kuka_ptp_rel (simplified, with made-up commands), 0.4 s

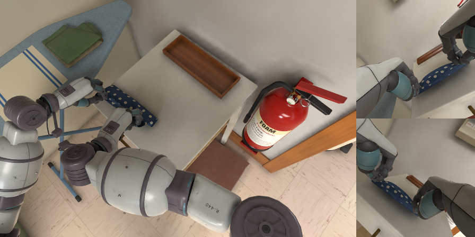R joints 109 -2 -102 95 -158 97 -73, 702 275 66, 36 -4 -93, 93 -9 36, 0, tips 21 58 150, 30 70 153, 5 68 152. L joints 38 35 12 107 51 -63 -15, 747 436 66, 35 -10 -93, -90 25 -36, 0, tips 21 -55 151, 29 -68 154, 6 -66 153. Torso joints 412. Base. Camera 537 -27 782, 32 21 -93, 41 -91 -6

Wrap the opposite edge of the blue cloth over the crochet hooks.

R: PTP_REL {A1 -3.17, A2 0.65, A3 2.36, A4 -2.28, A5 2.99, A6 -2.88, A7 -2.66}
L: PTP_REL {A1 1.39, A2 1.11, A3 -3.28, A4 -2.35, A5 -2.15, A6 -4.17, A7 1.80}
SET_torso({t1 1.5})
